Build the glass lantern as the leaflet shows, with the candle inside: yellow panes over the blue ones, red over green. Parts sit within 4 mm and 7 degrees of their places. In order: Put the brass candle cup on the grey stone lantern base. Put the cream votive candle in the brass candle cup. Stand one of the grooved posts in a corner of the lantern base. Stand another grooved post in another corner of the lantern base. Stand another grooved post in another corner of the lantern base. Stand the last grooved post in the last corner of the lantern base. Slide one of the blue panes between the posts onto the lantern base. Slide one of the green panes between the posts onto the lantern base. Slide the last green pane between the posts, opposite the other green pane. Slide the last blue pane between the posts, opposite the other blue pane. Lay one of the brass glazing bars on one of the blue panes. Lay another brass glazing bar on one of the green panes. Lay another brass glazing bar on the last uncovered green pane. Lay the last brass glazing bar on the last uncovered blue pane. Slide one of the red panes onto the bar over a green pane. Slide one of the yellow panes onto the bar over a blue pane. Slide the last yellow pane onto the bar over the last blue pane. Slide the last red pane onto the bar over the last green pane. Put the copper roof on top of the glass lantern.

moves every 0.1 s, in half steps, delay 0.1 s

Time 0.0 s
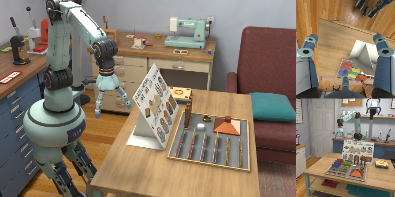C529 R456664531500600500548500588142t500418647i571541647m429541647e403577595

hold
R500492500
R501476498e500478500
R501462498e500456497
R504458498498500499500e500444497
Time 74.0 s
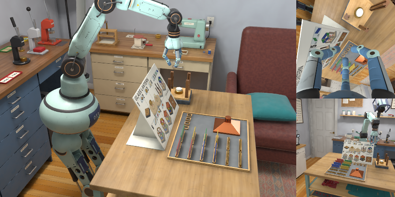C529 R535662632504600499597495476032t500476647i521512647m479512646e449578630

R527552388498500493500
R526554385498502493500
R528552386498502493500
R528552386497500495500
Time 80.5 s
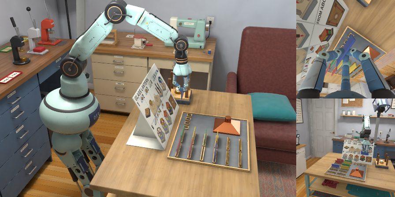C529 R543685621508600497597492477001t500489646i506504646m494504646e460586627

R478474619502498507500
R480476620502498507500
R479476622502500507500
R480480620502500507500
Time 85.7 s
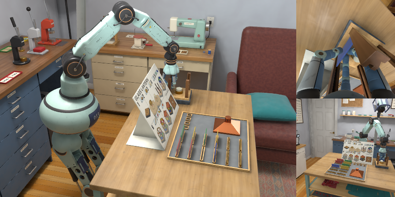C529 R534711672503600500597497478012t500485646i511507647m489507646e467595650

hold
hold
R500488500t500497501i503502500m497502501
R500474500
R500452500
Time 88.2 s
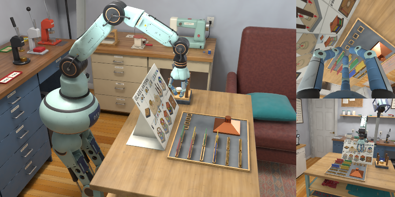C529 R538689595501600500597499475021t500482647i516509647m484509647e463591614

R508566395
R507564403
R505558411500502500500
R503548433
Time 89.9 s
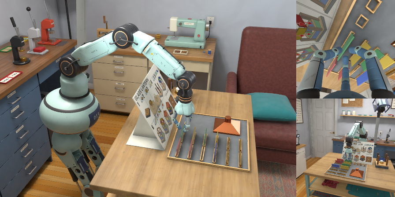C529 R540716564500600500596500474021t500482647i516509647m484509647e473610598

R499524502
R500514500
hold
hold
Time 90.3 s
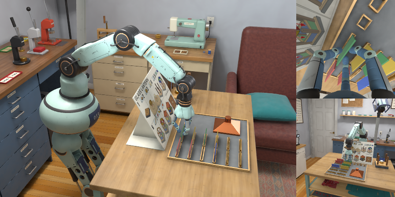C529 R540719564500600500596500474021t500482647i516509647m484509647e474611598

hold
Rt500505500i495497500m505497500
hold
Rt500505500m505497500
Rt500505500i495497500m506497500
Rt500505500i495497500m505497500
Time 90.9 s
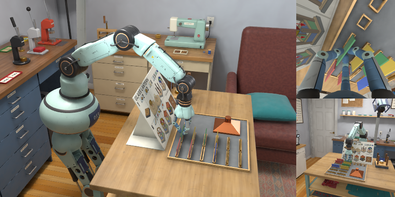C529 R540719564500600500596500474009t500487647i511506647m489506647e474611598

Rt500503500i495497500m506497500
Rt500500499i494496499m501499499
Rt500504498i496497497m504497497
Rt500508496i493495495m507495495
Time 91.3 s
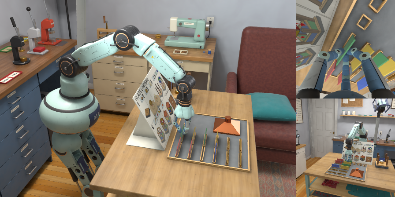C529 R540719564500600500596500474004t500488647i507505648m492505647e474611598

Rt500512495i491494493m511493493
R500494500i489493493m512492493
R500484500
R501472506500504500500
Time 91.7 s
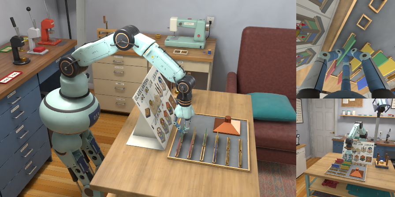C529 R540718564500600500596500474001t500490647i506505646m494505646e474611598

R502460517500508500500
R502456542500520500500
R502456574503534500500
R502454599503546500500
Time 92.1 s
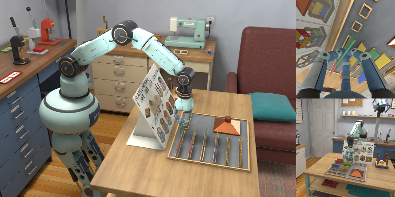C529 R541709574500600500591500459001t500490647i506505646m494505647e471604604

R502454612502552501500
R502452618503556503500
R502452618504556501500
R502450618504556501500
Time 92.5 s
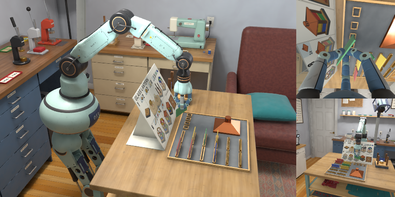C529 R541698599500600501568501426001t500490647i506505646m494505647e467594616

R502452618504556501500
R504452619504556501500
R502452618505556504500
R502452615505556504500
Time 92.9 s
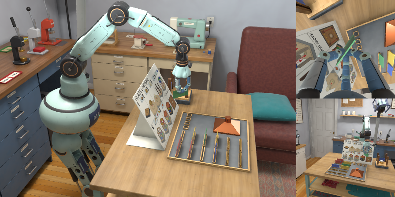C529 R542688625500600503531503405001t500490647i506505646m494505647e463588627

R503456608503552503500
R503460595503546503500
R500472572503534503500
R502482555504526501500
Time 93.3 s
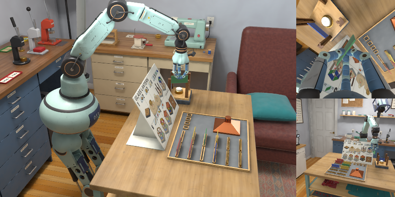C529 R542679645500600504498504400001t500490647i506505646m494505647e461587635

R503492541503520500500
R501500540502520501500
R502508542502520501500
R501510537502516501500
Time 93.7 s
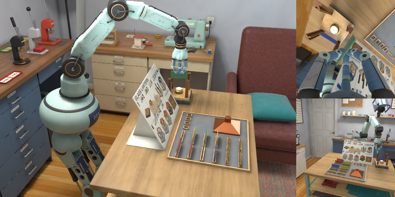C529 R543679654500600506483506402001t500490647i506505646m494505647e462587639

R501510518
R499506504
hold
hold
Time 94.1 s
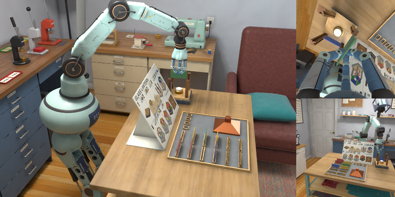C529 R543680657500600506479506402001t500490647i506505646m494505647e462588640

R500500500500502500500
hold
hold
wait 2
R501504498
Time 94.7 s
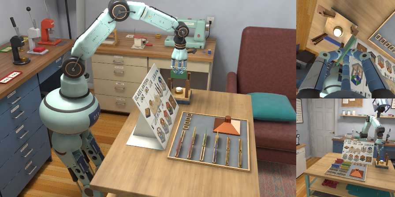C529 R543681657500600506479506403001t500490647i506505646m494505647e462588640

R503510497500500503500
R503512497
R501512498
R500512500
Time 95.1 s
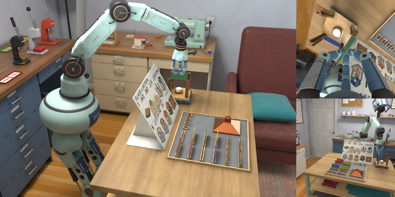C529 R543683656499600506478506403001t500490647i506505646m494505647e464589640

R499510502
hold
hold
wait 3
R500510500499500502500
